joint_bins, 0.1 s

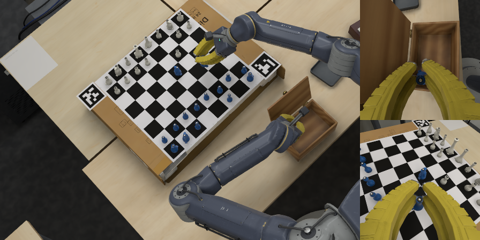R joints 69 4 -68 40 -96 53 -64, 834 96 940, 32 72 -61, 92 -40 0, 6. L joints 57 29 -88 124 -160 75 -1, 445 -41 867, 24 -52 -82, -96 -26 -12, 9. Camera -48 486 2653, 38 -11 -92, -54 -83 -13

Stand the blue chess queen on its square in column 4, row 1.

129 130 127 132 127 128 132 1 131 128 129 130 129 130 129 0
